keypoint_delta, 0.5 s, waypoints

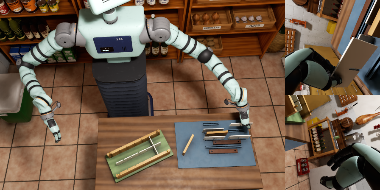R -498 1284 418, -15 91 -39, 59 -24 -77, 24, tips 13 21 105, 18 57 105, 3 57 105. L 507 1364 507, 46 89 1, -2 0 100, 0, tips 13 -32 104, 18 -43 106, 3 -45 105. Base. Camera 1487, -4 89 45, 100 4 0

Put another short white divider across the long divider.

R500500500497501504502499497t500500500i500500500 L358452431501500476488503478t501491497i499507498m500502499 B500500500
